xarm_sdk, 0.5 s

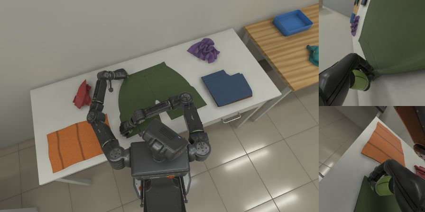R 238 202 814, -3 2 -100, -21 98 2, 0, tips 14 51 119, 20 56 124, 4 54 123, -12 54 122, -28 56 109. L 690 225 816, 44 0 -90, -16 98 -8, 0, tips 14 -51 118, 18 -62 126, 3 -52 122, -12 -54 122, -28 -56 109. Base. Camera -168 -2 2066, 43 -2 -90, -9 -100 -2
right.set_servo_cartesian([237.8, 201.6, 813.9, 178.7, -1.4, -168.0])
right.set_gripper_position(0)
right.move_thumb(14.3, 51.2, 119.2)
right.move_index(20.5, 56.0, 124.0)
right.move_middle(4.1, 53.7, 123.1)
right.move_ring(-12.4, 54.2, 121.9)
right.move_little(-27.9, 56.2, 109.1)
left.set_servo_cartesian([690.3, 224.8, 815.8, -175.1, 25.6, -168.6])
left.set_gripper_position(0)
left.move_thumb(14.1, -51.3, 117.9)
left.move_index(18.1, -62.2, 125.5)
left.move_middle(3.5, -52.3, 121.6)
left.move_ring(-12.4, -54.4, 121.8)
left.move_little(-27.9, -56.3, 109.0)
base.move(0.0, 0.0, 0.0)

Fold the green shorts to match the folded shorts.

right.set_servo_cartesian([238.0, 201.7, 814.1, 178.8, -1.5, -168.0])
right.move_thumb(15.2, 43.5, 124.2)
right.move_index(20.6, 54.2, 124.8)
right.move_middle(4.3, 51.6, 124.9)
right.move_ring(-12.5, 46.7, 121.2)
right.move_little(-27.1, 49.6, 109.3)
left.set_servo_cartesian([690.7, 224.5, 816.7, -174.9, 25.7, -168.5])
left.move_thumb(20.1, -74.3, 103.9)
left.move_index(19.6, -35.0, 113.9)
left.move_middle(5.0, -46.1, 119.7)
left.move_ring(-12.4, -51.5, 121.8)
left.move_little(-27.9, -54.3, 109.0)
base.move(-0.1, 0.1, 0.0)
